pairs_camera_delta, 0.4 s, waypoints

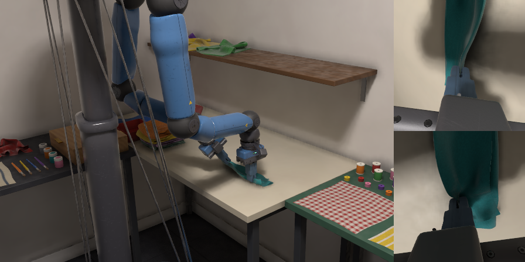R 201 172 1673, 8 93 36, 82 -26 50, 2. L 114 113 1773, 56 64 53, -69 71 -14, 2. Base. Camera 766, -5 -94 -34

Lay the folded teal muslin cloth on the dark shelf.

R: position x=-5 y=-11 z=-9 rotation rx=+7.4 ry=+3.3 rz=-10.0 grip=-2 | L: position x=-1 y=+0 z=-2 rotation rx=-0.1 ry=-1.3 rz=-0.4 grip=-2 | base forward=+0 left=+0 turn_left=+0.0
